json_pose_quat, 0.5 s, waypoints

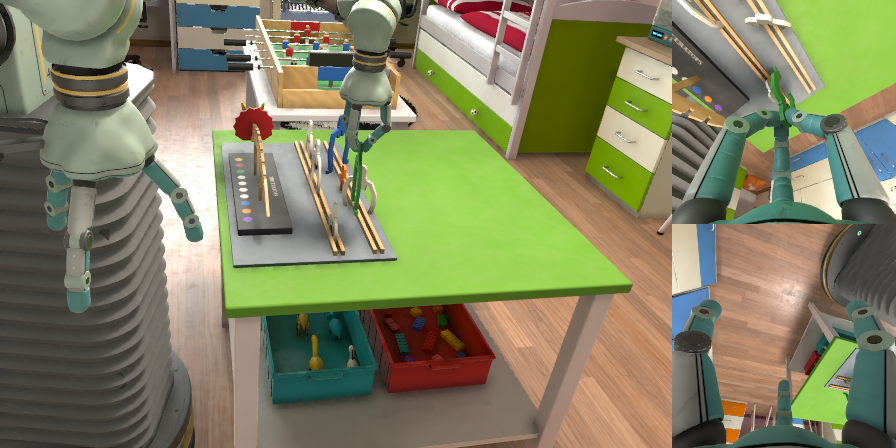R 335 -456 317, 0 0 -100, 0 100 0, 142, tips 0 -82 147, 71 41 147, -71 41 147. L 599 110 208, 0 1 -100, 99 11 0, 1, tips 0 9 145, 5 -6 144, -5 -6 143. Base. Camera 538 -944 650, 2 86 -51, 100 2 9
{"right": {"position": [0.335, -0.456, 0.317], "rotation": [0.001, 0.000, -1.000, -0.002], "gripper": 0.142, "thumb": [0.000, -0.082, 0.147], "index": [0.071, 0.041, 0.147], "middle": [-0.071, 0.041, 0.147]}, "left": {"position": [0.599, 0.110, 0.208], "rotation": [0.001, -0.668, -0.744, -0.003], "gripper": 0.001, "thumb": [0.000, 0.009, 0.145], "index": [0.005, -0.006, 0.144], "middle": [-0.005, -0.006, 0.143]}, "base": [0.000, 0.000, 0.000]}

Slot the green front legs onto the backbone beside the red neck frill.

{"right": {"rotation": [0.000, 0.000, -1.000, -0.001]}, "left": {"position": [0.514, 0.195, 0.281], "rotation": [-0.001, -0.858, -0.514, -0.001], "gripper": 0.036, "thumb": [0.000, -0.020, 0.124], "index": [-0.026, 0.015, 0.113], "middle": [0.025, 0.014, 0.113]}}
